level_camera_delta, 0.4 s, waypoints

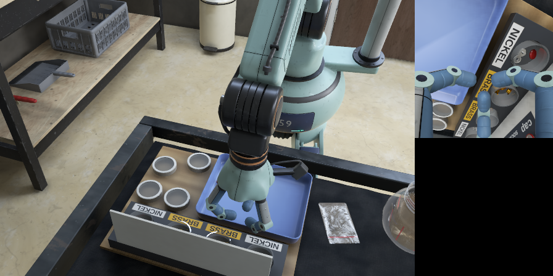R 65 597 459, 0 100 -1, -44 -1 -90, 22, tips 0 -19 132, 17 10 132, -16 10 132. Base. Camera 668, 0 66 75, 100 0 0

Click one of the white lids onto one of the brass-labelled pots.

R438500648501543500501t500499500i501500500m499500500 B500500500
